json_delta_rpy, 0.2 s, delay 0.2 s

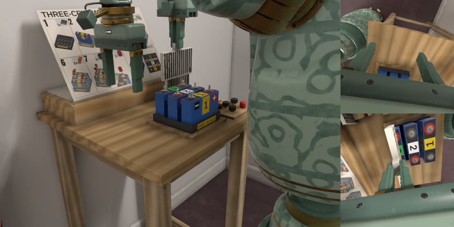R 428 -8 232, 2 -1 -100, -100 1 -2, 11. L 354 255 184, -1 0 -100, 100 0 -1, 80. Base. Camera -107 615 336, 63 -69 -36, -74 -67 -2

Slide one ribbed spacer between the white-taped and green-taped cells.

{"right": {"position": {"x": -1.1, "y": 0.5, "z": -8.9}, "grip": 0.00}}
